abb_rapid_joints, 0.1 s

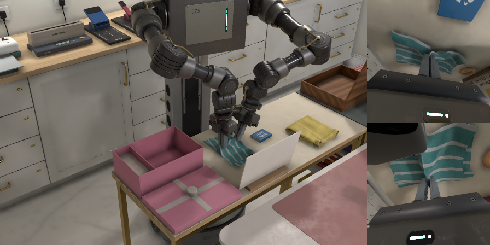R joints 89 9 -117 100 -62 -5 75, 459 -81 39, -1 2 -100, 97 26 0, 8. L joints 78 14 -107 106 -52 -22 99, 439 -5 39, 10 -36 -93, 97 26 0, 3. Torso joints 770. Base. Camera 1747 -742 1053, -79 30 -54, 37 93 -1
T_ROB_R: MoveAbsJ [88.7,9.4,-117.3,100.1,-61.6,-5.4,74.5], vmax, fine, tool0;
T_ROB_R: g_MoveTo 8.4;
T_ROB_L: MoveAbsJ [78.0,14.2,-106.6,106.4,-51.7,-21.7,99.2], vmax, fine, tool0;
T_ROB_L: g_MoveTo 2.8;
Set_torso [770.1];
Set_base [0.0,0.0,0.0];

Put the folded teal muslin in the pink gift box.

T_ROB_R: MoveAbsJ [88.0,9.5,-117.6,99.5,-61.3,-5.8,74.0], vmax, fine, tool0;
T_ROB_R: g_MoveTo 4.1;
T_ROB_L: MoveAbsJ [77.3,14.2,-106.8,105.7,-51.1,-22.0,98.3], vmax, fine, tool0;
T_ROB_L: g_MoveTo 4.6;
